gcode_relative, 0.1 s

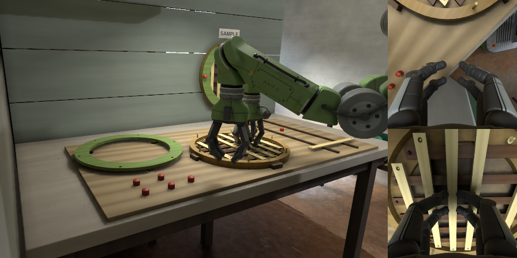R 503 -264 39, 0 0 -100, 81 59 0, 12, tips 18 -14 146, 18 15 146, -18 14 146, -18 -14 146. L 587 4 91, 0 0 -100, -97 25 0, 24, tips 18 20 147, 18 -20 146, -18 -19 146, -18 20 146. Base. Camera 636 739 350, 6 -97 -25, -100 -7 3

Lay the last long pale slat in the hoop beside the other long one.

T1 G91 G1 X0.0 Y0.0 Z0.0 A0.0 B0.0 C0.0 S0.0
T1 M100 (thumb) -0.5 -7.7 3.6
T1 M100 (index) 0.0 10.6 5.2
T1 M100 (middle) 0.0 10.5 5.0
T1 M100 (ring) 0.0 -11.0 5.6
